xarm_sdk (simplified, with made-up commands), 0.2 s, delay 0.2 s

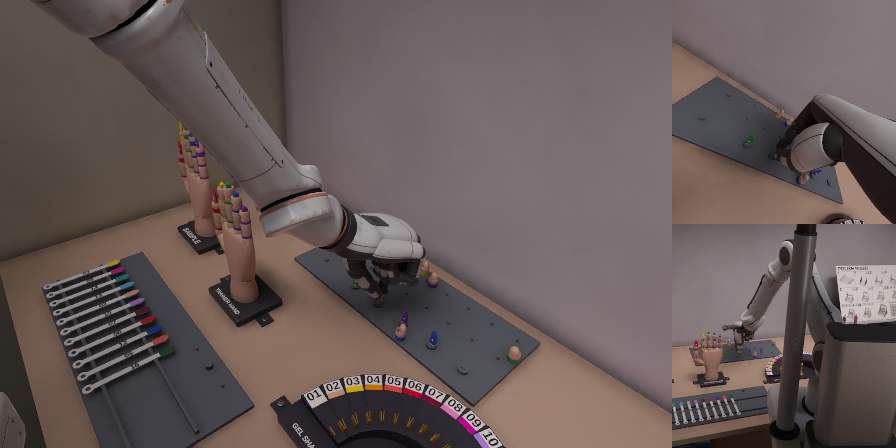R 679 284 50, 16 3 -99, 97 17 16, 0, tips 21 58 176, 23 76 178, 9 62 94, -14 57 84, -30 58 76. Base. Camera 372 -213 548, 34 77 -54, 92 -40 2
arm.set_servo_cartesian([679.3, 283.8, 50.2, 170.7, 0.0, 100.1])
arm.set_gripper_position(0)
arm.move_thumb(21.2, 58.3, 176.1)
arm.move_index(23.3, 75.8, 177.9)
arm.move_middle(9.3, 61.5, 93.7)
arm.move_ring(-14.0, 57.4, 83.5)
arm.move_little(-30.3, 57.8, 75.5)
base.move(0.0, 0.0, 0.0)

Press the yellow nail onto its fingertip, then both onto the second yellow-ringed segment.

arm.set_servo_cartesian([686.8, 286.8, 73.9, 170.7, 0.1, 98.2])
arm.move_thumb(22.5, 72.4, 171.3)
arm.move_index(25.4, 62.3, 172.7)
arm.move_middle(9.3, 62.6, 89.9)
arm.move_ring(-14.1, 59.5, 80.7)
arm.move_little(-30.5, 59.1, 71.9)
